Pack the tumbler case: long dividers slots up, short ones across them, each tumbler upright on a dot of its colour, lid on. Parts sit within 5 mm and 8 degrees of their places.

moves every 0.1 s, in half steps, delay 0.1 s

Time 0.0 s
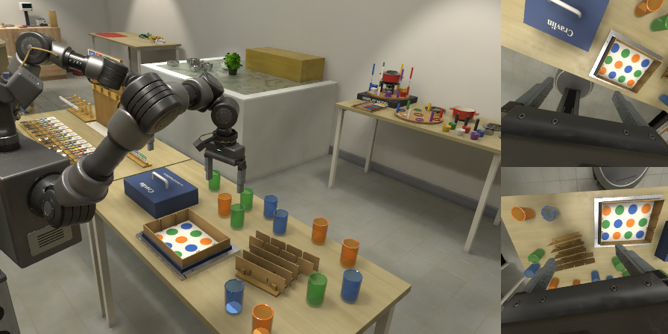C524 R486633507501600500421501561110e450559453 L406633576500600500579500439110e335552567

hold
R500498500 L500498500
R500492500e500492500 L500492500e500492500
R500482500e500482500 L500482500e500482500
R497472500e500470500 L497472500e500470500
R497462500e500462500 L497464500e500462500
R498454499e500456500 L498456499e500456500
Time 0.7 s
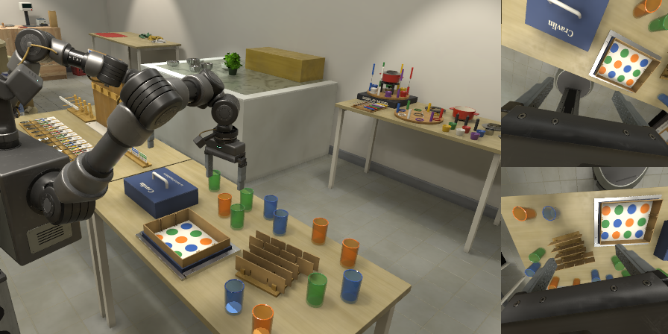C524 R486630507500600500421501561110e450556453 L406630576500600500579500439110e335549567

R500446500e499452502 L500446500e498452499
R500444500e496450502 L500442500e497452498
R500446500e495450504 L500444500e497452498
R500452500e497452500 L500452500e500454500
R500454500e500454500 L500454500e500454500
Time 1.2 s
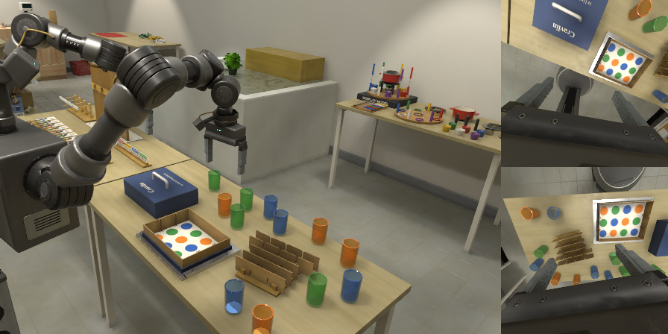C524 R486617507500600500421501561110e450544454 L406617576500600500579500439110e335538567

R500454500e500454500 L500454500e500454500
R500456500e501456498 L500456500e500456500
R500454500e500454500 L500454500e500454500
R499454502e503454500 L499456502e500454500
R499452502e500454500 L499454502e500454500
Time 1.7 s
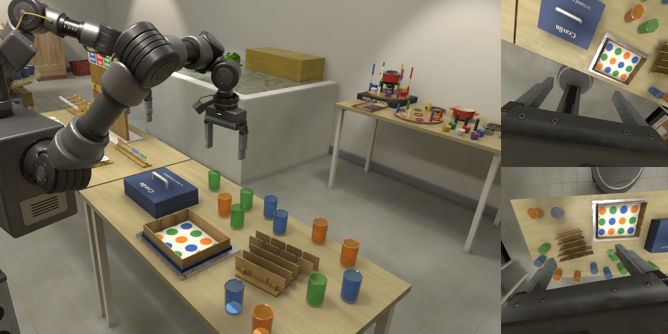C524 R486606507500600500421501561110e449533454 L406606576500600500579500439110e335526567

R500454500e500454500 L500456500e500454500
R500454500e500454500 L500452500e500454500
R498456499e501454498 L498454499e500454500
R498452499e500454500 L498452499e500452500
R500454500e500454500 L500454500e500454500
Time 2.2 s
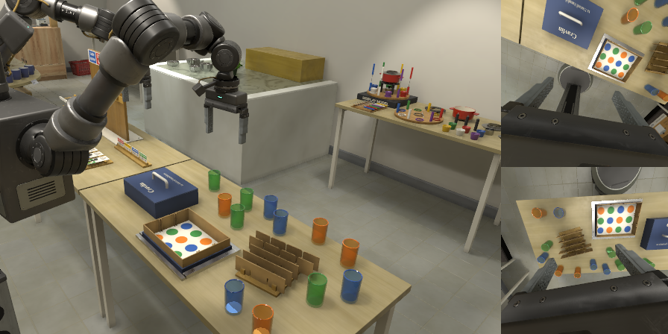C524 R486595507500600500421501561110e450522454 L406595576500600500579500439110e335515567

R500452500e499452502 L500452500e500454500
R500456500e500454500 L500456500e502454501
R499454502e501454498 L500456500e500454500
R499454502e501454498 L499454502e500454500
R500454500e500454500 L499454502e500454500
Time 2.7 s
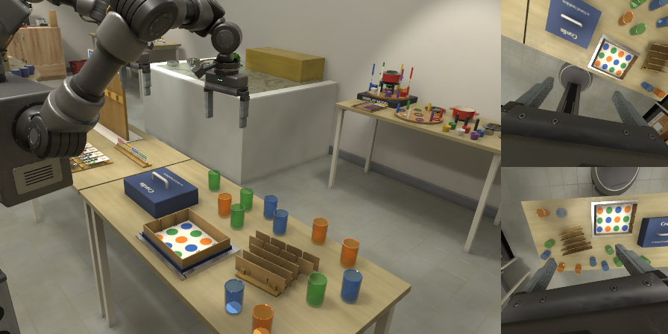C524 R486584507501600500421501561110e450510454 L406584576500600500579500439110e335504567

R498452499e500454500 L498452499e500454500
R498452499e500454500 L498454499e500454500
R500454500e500454500 L500454500e500454500
R500456500e500454500 L499456502e500454500
R500456500e500454500 L500456500e500454500
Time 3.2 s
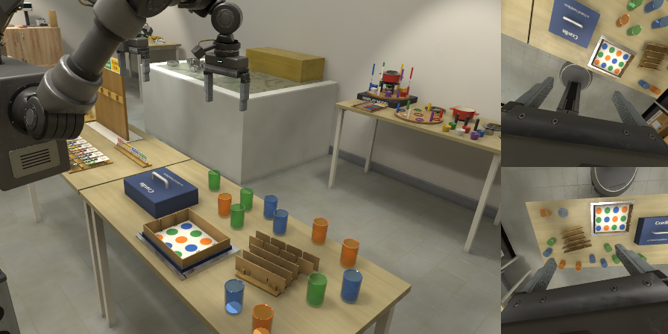C524 R486572507500600500421501561110e449499454 L406572576500600500579500439110e335493567

R499456502e501456498 L500456500e502454501
R500460500e504458498 L500460500e502456504
R500468500e507462498 L500468500e504460505
R500478500e504474498 L498478499e502472504
Re501486498 Le500484500
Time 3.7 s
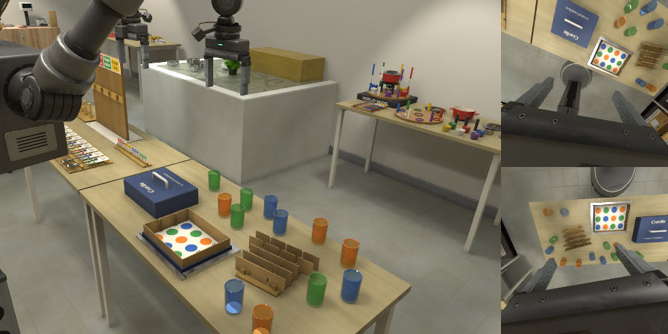C524 R486563507501600500421501561110e450489453 L406563576500600500579500439110e335482567

hold
L499498502
hold
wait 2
B500500499
B500500492
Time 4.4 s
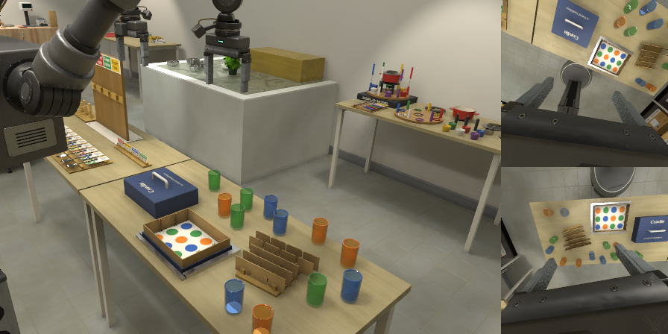C524 R486561507500600500421501561110e450487453 L406561576500600500579500439110e335480567

B500500479
R500498497 L501498498 B500500464
B500500450
R502500491 L503498492 B500500440
R500500493 B500500431
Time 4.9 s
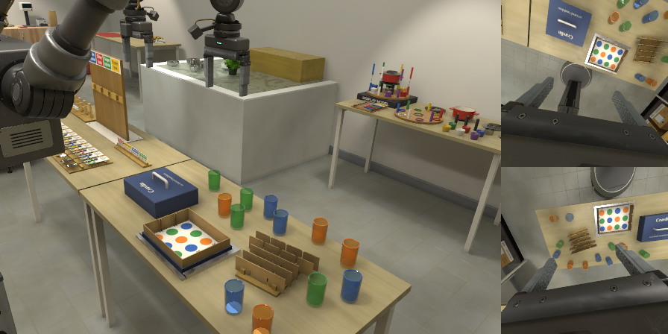C524 R487561493501600499427501568110e446487442 L413561570500600500573500432110e342480566

R499500494 L501500496 B500500426
B500500422
B500500422
R497498500 B500500426
B500500431
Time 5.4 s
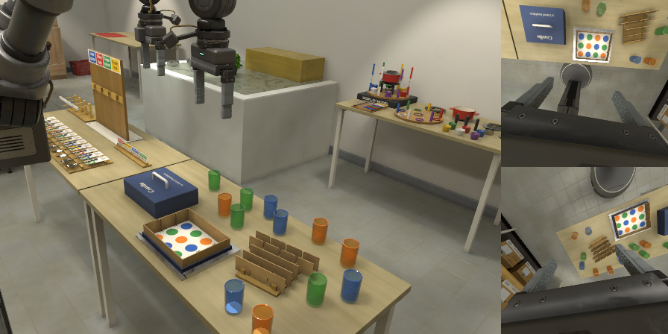C524 R481561450500600500447501585110e429487412 L431561543500600500553500415110e361480560

B500500439
B500500450
R499498504 B500500463
R500498507 B500500477
R501498508 L500500507 B501500491
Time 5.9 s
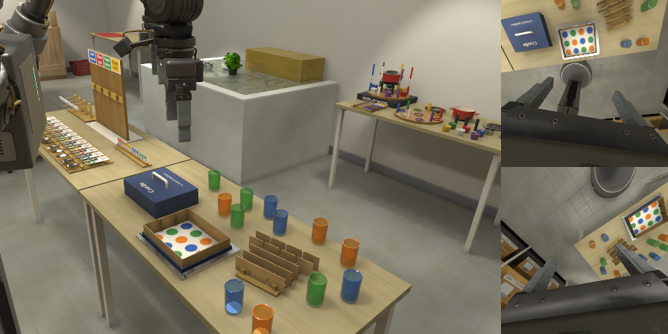C524 R469561419500600500466500594110e410487394 L439561521500600500534500406110e374480552

L500500507 B507500498
R502498507 B518500501
B531500500
L512504504 B543500500
B553500500
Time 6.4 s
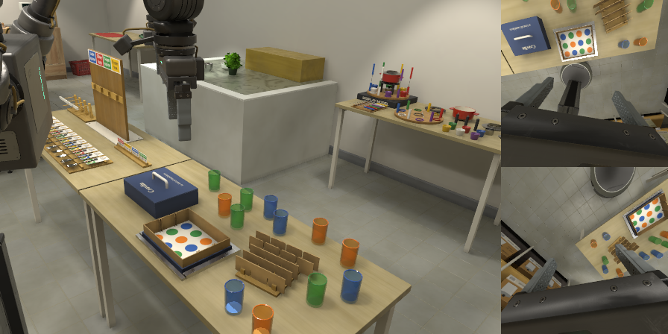C524 R472560420501600500467501595110e415487395 L444560522501600500533500405110e381480553

R513506502 B561500500
B565500500
B567500500
B566500499
B564500499
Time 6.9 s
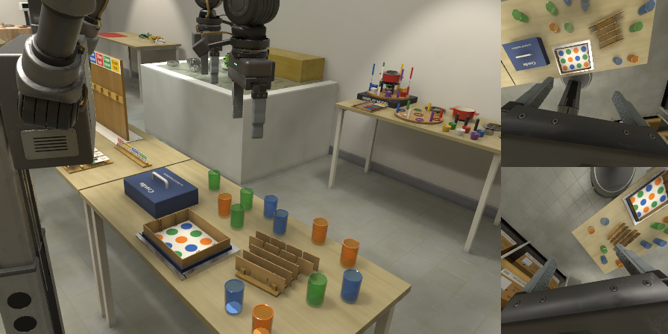C524 R504561430500600499467501595110e444487405 L476561532500600500533500405110e411480564

B559500499
B552500500
B540500500
B529500500
B517500500
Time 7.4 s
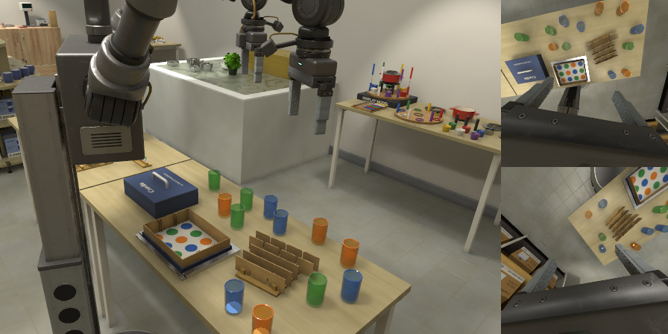C524 R532562439500600499468501595110e471487414 L504562542499600500533500405110e438480573

B506500503
B500500512
B499500527
R499498504 B499500542
L506502509 B500500555
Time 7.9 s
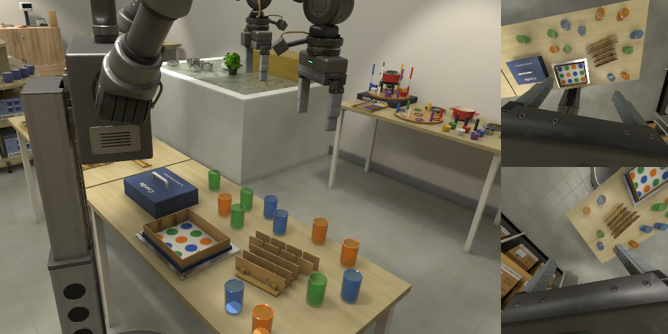C524 R536561444501600500465500594110e479487418 L504561546500600500536500407110e440480576

R509502512 B500500565
R504500508 B500500573
L495500504 B500500576
B500500575
R494498498 L494498498 B500500572
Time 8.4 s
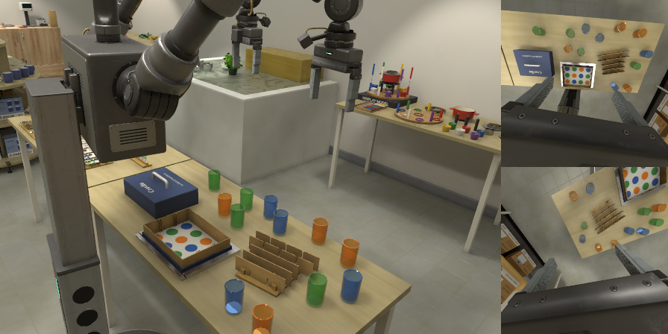C524 R550561481500600499444501583110e499487441 L495561572500600500557500418110e424480585

B500500566
B500500556
B500500545
R501500496 B500500530
L499498494 B500500516
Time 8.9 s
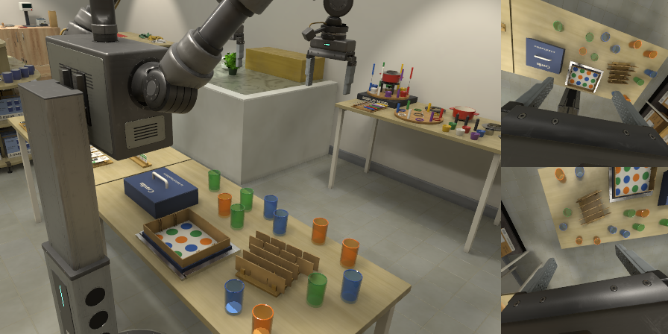C524 R554561517500600499427501568110e513487466 L480561593500600500573500432110e408480589

R497498490 L500498493
hold
hold
hold
hold
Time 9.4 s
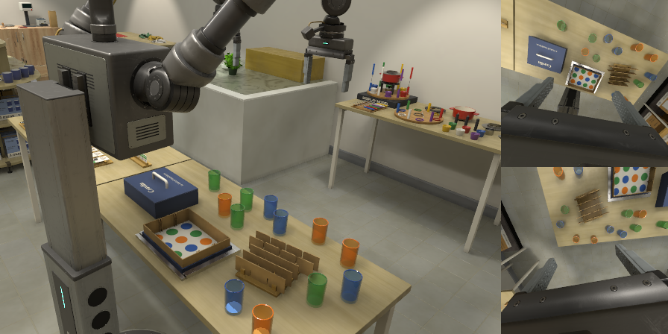C524 R553561519501600500425501566110e514487469 L478561594500600500575500434110e406480590

hold
hold
hold
hold
hold
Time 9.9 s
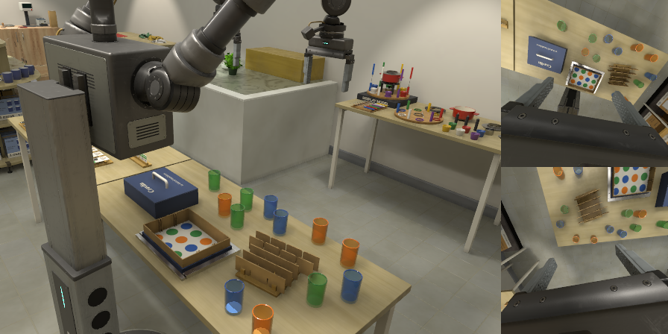C524 R553561520501600500425501566110e514487469 L478561595500600500575500434110e406480590

L491516508500494500500
L480534520500486500500
L463558532500478500500
L453574543500470500500
L446588549500464500500e488522583
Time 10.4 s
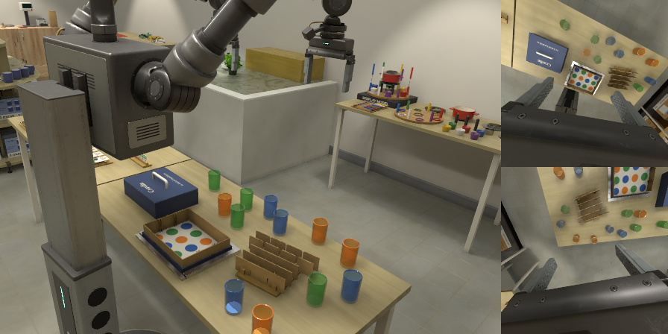C524 R554561520500600500425501566110e514487469 L475567597500600500580500440110e405480594

L445592551500462500500e489530589
L445594551500464500500e489538594
L445592551500464500500e490544590
L444592548500464500500e489554594
L444592548500464500500e488562596
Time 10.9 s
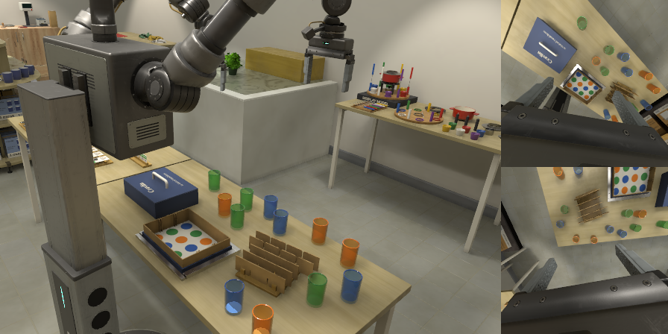C524 R553561520500600500425501566110e514487469 L461589609500600500594500467110e403488615

L443592550502464501500e486574599
L446592549502464501500e483584600
L446594549500464500500e479588592
L447594548500464500500e475590584
L447594545500466500500e474592575
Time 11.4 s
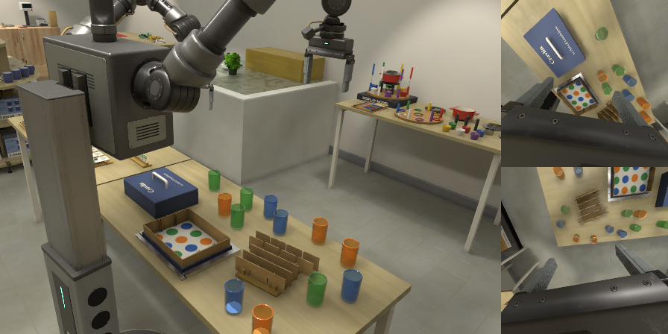C524 R553561520500600500425501566110e514487469 L448612621500600500600500497110e399506639

L448594543500466500500e475592564
L449594545502466501500e466596562
L448596546502466501500e464598555
L448596546501466498500e453606553
L448596546501466498500e449598545
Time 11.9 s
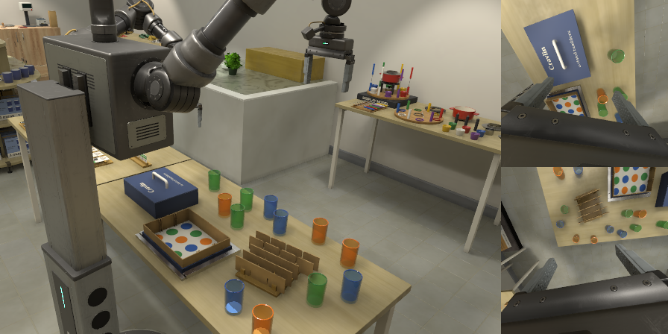C524 R553561520500600500425501566110e514487469 L436635632500600500596501526110e391530655

L448596546500466500500e439608542
L448596546500466500500
L451592543500468500500
L456582539501470498500e449580515
L466562532500476500500e456566509
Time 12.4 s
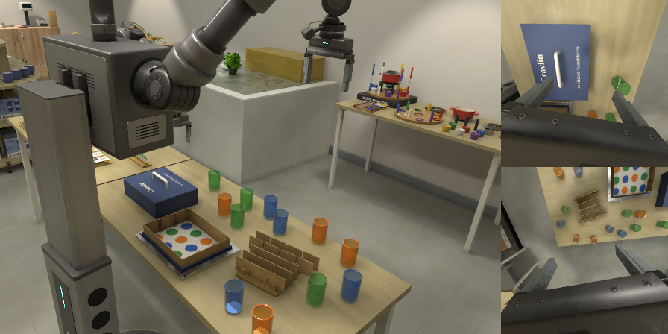C524 R553561520501600500425501566110e514487469 L423659644500600499585500552110e378553664

L476544522502484501500
L489522512
L496508502501498498500
hold
hold
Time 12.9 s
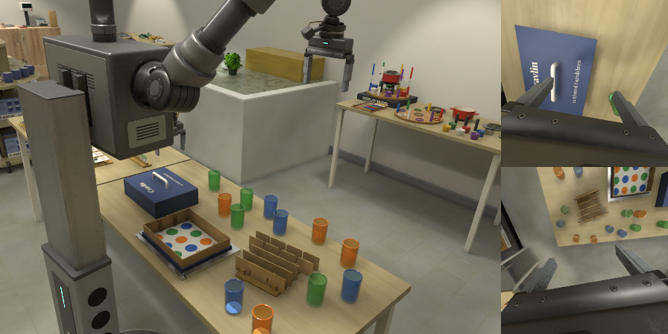C524 R553561520501600500425501566110e514487469 L418669649500600500578500562110e371563665

hold
hold
R501500496502498501500
R504502488504496501500
R507504478509494502500
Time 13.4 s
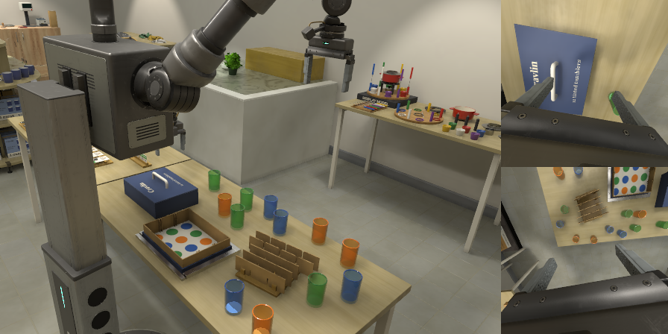C524 R553561519500600500424500565110e514487468 L418668648500600500578500563110e371563665

R508508469513490500500
R512512461517486500500e500522433
R511518458520482500500e500532423
R508524459524478501500e503542415
R505534464527474500500e507558408
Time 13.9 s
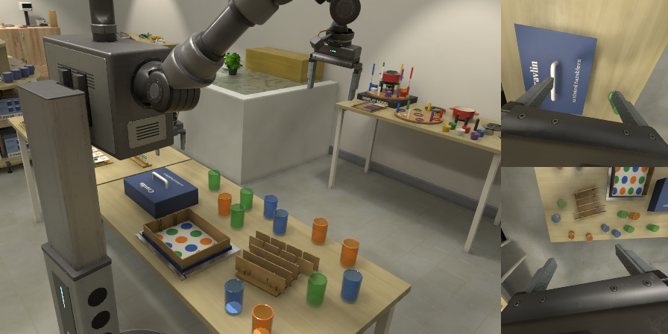C524 R556564511499599513418492556110e515492455 L418668648500600500578500562110e371563665

R503542470533470500500e508572406
R497552480536466499500e511588408
R493560492538462496500e516604412
R488570509539458494500e522616424
R486584522539458492500e527628438
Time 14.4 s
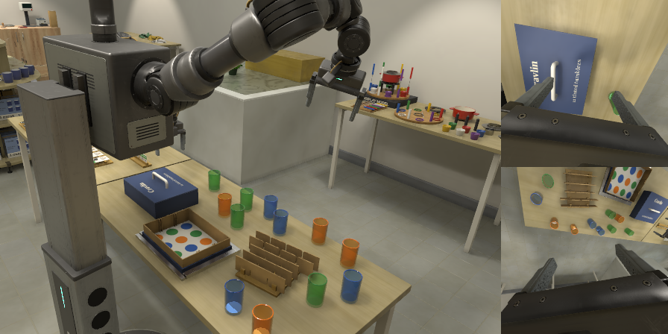C524 R555576506492592540406481527110e517510433 L418668648500600500578500562110e371563665

R485602534534460491500e532634457
R486624539527466490500e538640476
R485644536513472492500e544638501
R483654530499478492500e544622515
R476660522489480492500e542606531
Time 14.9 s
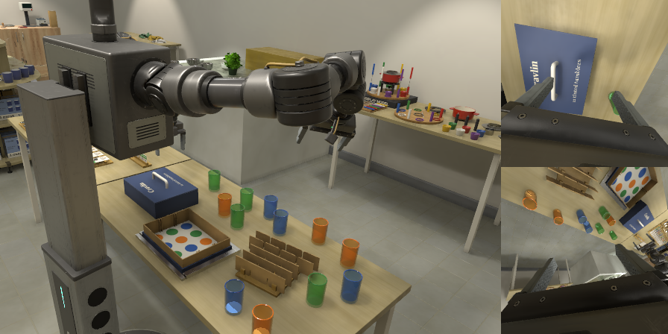C524 R552605514484582555401485494110e525543424 L418668648500600500578500562110e371563665

R466656519483478490500e537592540
R457652518480474490500e539586552 Le502500501
R453640520477468488500e539580562
R454624521478464486500e537566568
R454612518478458483500e537556575
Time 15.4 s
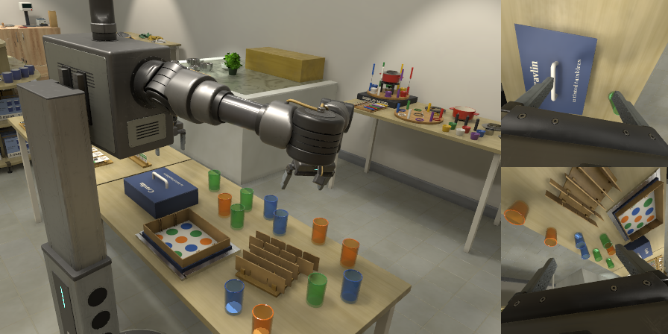C524 R543641519480590539404491473110e535566434 L418668648500600500578500562110e371563665

R456596512479456482500e530544570
R463582510478456479500e529534574
R470568507481458478500e525528571
R479556504481458478500e523520570
R486546502483460480500e519514564
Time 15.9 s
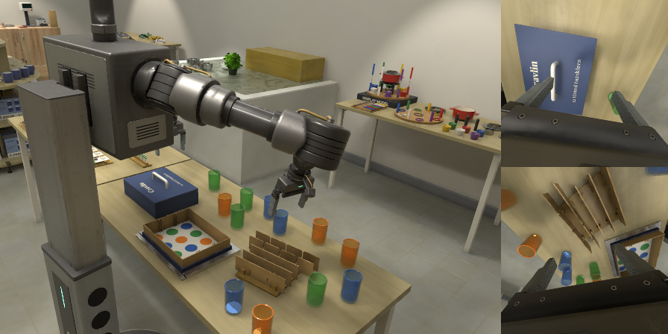C524 R534662522486598516419498441110e542577452 L418668648500600500578500562110e371563665

R493536502484464481500e517508560
R496526502486470485500e513506552
R498520499490474487500e509504542
R501514498491478488500e507502530
R503508500494484491500e505500524
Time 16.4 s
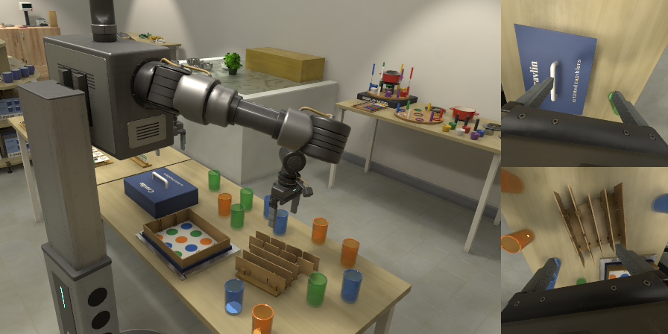C524 R533670522497600502438500422110e546579465 L418668648500600500578500562110e371563665

R503504500496492495500e504498515
hold
R500500500
R498500499500500500500
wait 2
R500522500500500500460
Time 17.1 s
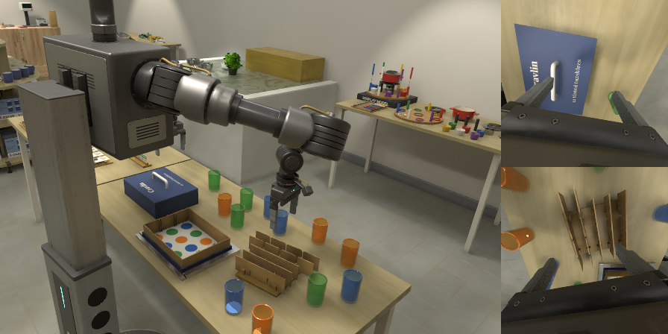C524 R533671522500600500442500418110e547579469 L418668648500600500578500562110e371563665

R500546500500500500460
R500576500500500500460
R500590500500500500460
R498580499500500500460
R500554500501500498460
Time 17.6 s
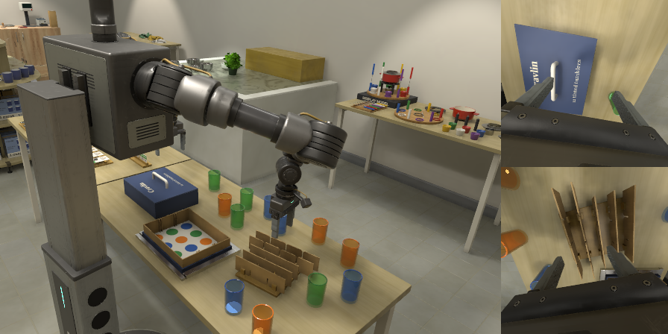C524 R533683522500600500443499418073e546586471 L418668648500600500578500562110e371563665

R499528502501500498463
R500516500
hold
R500502500
hold
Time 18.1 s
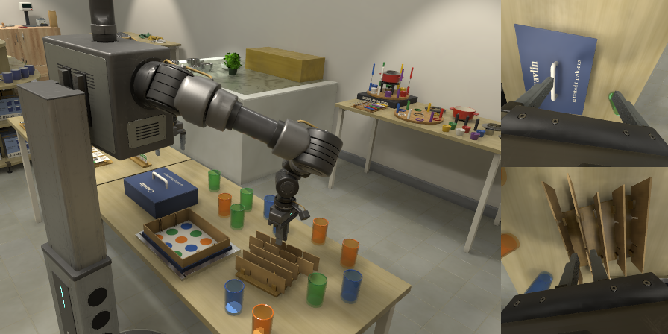C524 R533692522500600500442500418022e544590472 L418668648500600500578500562110e371563665

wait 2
R497514498
R496530495502498501500
R496550495
R500556497
R498552499
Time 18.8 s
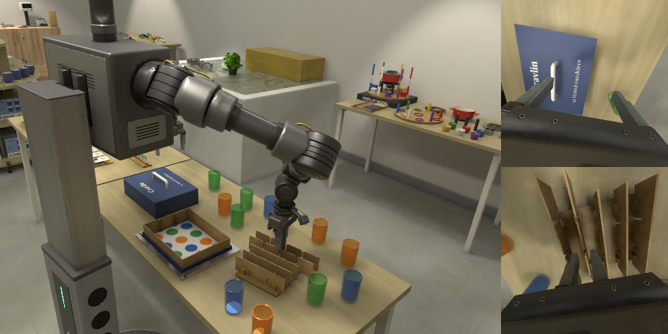C524 R533697522500600500443500418022e543593472 L418668648500600500578500562110e371563665

R500536500500500500478
R499520502
R500508500
hold
hold
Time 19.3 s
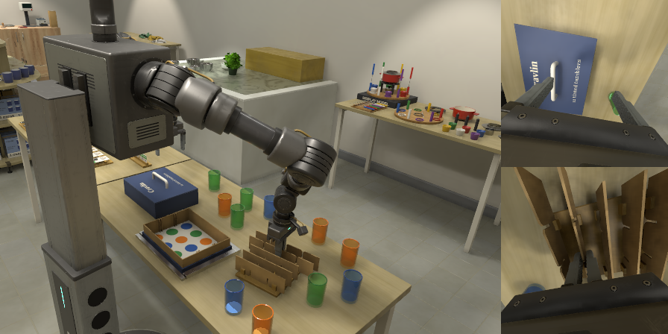C524 R533705522499600500443500418003e542597474 L418668648500600500578500562110e371563665

hold
hold
hold
R498482499
R498460499
R493428500e514458491
